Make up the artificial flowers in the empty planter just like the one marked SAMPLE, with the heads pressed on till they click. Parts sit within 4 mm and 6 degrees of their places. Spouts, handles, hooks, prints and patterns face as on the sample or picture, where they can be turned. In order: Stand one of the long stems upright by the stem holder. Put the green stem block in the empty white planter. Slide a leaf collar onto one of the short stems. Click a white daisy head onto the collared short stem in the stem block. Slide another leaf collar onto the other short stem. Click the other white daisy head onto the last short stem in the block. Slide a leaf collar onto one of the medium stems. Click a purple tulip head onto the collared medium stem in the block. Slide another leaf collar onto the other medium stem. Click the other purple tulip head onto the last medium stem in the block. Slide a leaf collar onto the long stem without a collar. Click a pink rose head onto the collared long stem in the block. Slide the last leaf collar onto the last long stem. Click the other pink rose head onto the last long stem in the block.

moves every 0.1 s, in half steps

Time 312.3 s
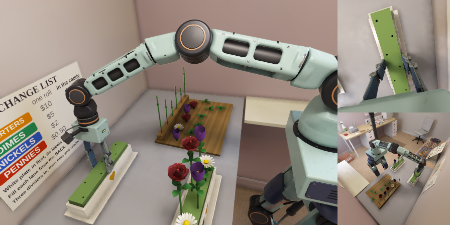C533 R430635377498600492405500531053e515536386

R500508500
R500500500
hold
hold
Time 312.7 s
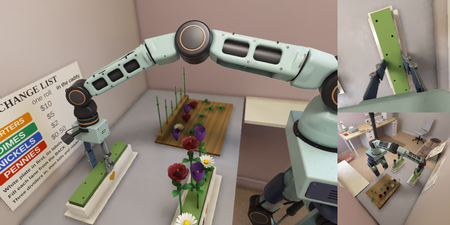C533 R430635377498600492405500531053e515537386

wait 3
R499498499
R497498497
hold
R499500499500500500518
hold
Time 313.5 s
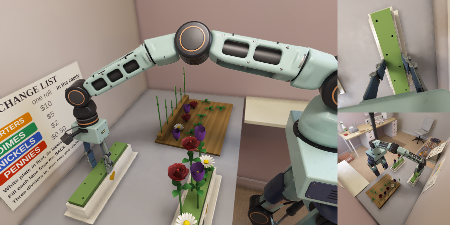C533 R430635377498600492405501531053e514537385

hold
R500500500
hold
hold
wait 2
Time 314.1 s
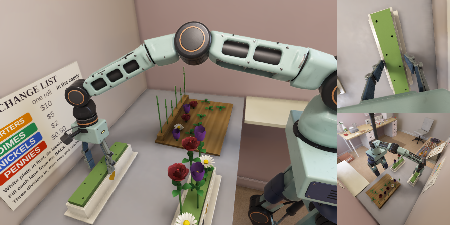C533 R430635377498600492405501531071e514537385

R500484500
R504466501500500500460
R523448509500502500460
R546442519501506499460
